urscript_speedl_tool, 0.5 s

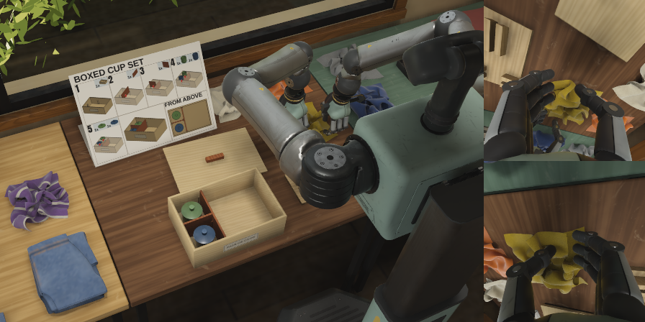R 375 1514 1381, -8 98 16, 42 17 -89, 26, tips 0 -22 144, 23 21 146, 0 21 146, -23 21 146. L 225 1447 1287, 0 100 1, -71 -1 70, 32, tips 0 26 145, 23 -24 147, 0 -24 147, -23 -24 147. Base. Camera 1554, 4 78 62, 100 -5 0

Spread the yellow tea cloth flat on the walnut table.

speedl(in_tool([0.000, 0.009, 0.030, 0.00, 0.00, 0.00]), a=5) # right
rq_move(202) # right
set_thumb([0.000, 0.000, 0.000]) # right
set_index([0.000, 0.000, 0.000]) # right
set_middle([0.000, 0.000, 0.000]) # right
set_ring([0.000, 0.000, 0.000]) # right
speedl(in_tool([0.000, 0.000, 0.000, 0.00, 0.00, 0.00]), a=5) # left
rq_move(190) # left
set_thumb([0.000, 0.000, 0.000]) # left
set_index([0.000, 0.000, 0.000]) # left
set_middle([0.000, 0.000, 0.000]) # left
set_ring([0.000, 0.000, 0.000]) # left
set_base([0.000, 0.000, 0.000])
